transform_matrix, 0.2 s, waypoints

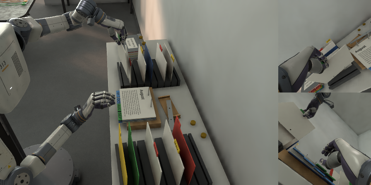R 496 55 84, 98 19 -3, 0 17 99, 16, tips 15 30 124, 21 61 125, 5 61 125, -13 61 121, -28 63 109. L 520 294 245, 20 4 -98, -97 -12 -20, 0, tips 16 -40 124, 21 -54 126, 5 -52 124, -12 -49 121, -27 -52 109. Base. Camera 644 -739 818, -2 76 -65, 100 3 0
right matrix: -0.188 -0.002 0.982 0.496 0.969 0.165 0.185 0.055 -0.163 0.986 -0.029 0.084; gripper: 0.016; thumb: 0.015 0.030 0.124; index: 0.021 0.061 0.125; middle: 0.005 0.061 0.125; ring: -0.013 0.061 0.121; little: -0.028 0.063 0.109
left matrix: 0.123 -0.973 0.197 0.520 -0.992 -0.117 0.041 0.294 -0.017 -0.201 -0.980 0.245; gripper: 0.000; thumb: 0.016 -0.040 0.124; index: 0.021 -0.054 0.126; middle: 0.005 -0.052 0.124; ring: -0.012 -0.049 0.121; little: -0.027 -0.052 0.109
base: 0.000 0.000 0.000

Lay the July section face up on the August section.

right matrix: -0.191 0.130 0.973 0.488 0.970 0.177 0.167 0.046 -0.151 0.976 -0.159 0.127; gripper: 0.014; thumb: 0.015 0.033 0.124; middle: 0.005 0.060 0.125; ring: -0.013 0.060 0.121; little: -0.028 0.062 0.109
left matrix: 0.046 -0.969 0.242 0.527 -0.998 -0.035 0.051 0.263 -0.041 -0.244 -0.969 0.291; thumb: 0.021 -0.079 0.101; index: 0.019 -0.032 0.115; middle: 0.004 -0.044 0.120; ring: -0.012 -0.045 0.119; little: -0.026 -0.051 0.109
